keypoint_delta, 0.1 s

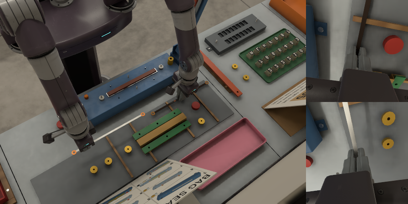R -186 903 362, 0 100 0, 55 0 -83, 6. L 156 951 597, -1 100 1, 56 2 -83, 6. Base. Camera 973, 4 86 51, 100 -5 0

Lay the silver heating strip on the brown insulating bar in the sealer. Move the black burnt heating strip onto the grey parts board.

R499464544497499506502500499 L499503501503500496498500503 B500500500
